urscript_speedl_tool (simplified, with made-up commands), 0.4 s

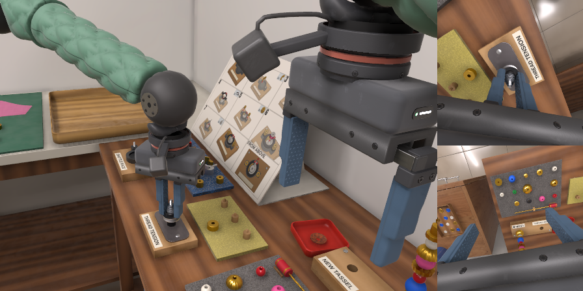R 107 181 264, 0 100 0, -44 0 90, 110. L -71 391 544, 0 100 0, -95 0 30, 18. Camera 447, 2 43 90, 100 -4 0

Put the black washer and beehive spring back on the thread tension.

right: speedl(in_tool([0.000, 0.000, 0.000, 0.00, 0.00, 0.00]), a=5)
right: rq_move(0)
left: speedl(in_tool([0.001, 0.001, 0.001, 0.00, -0.02, 0.00]), a=5)
left: rq_move(179)
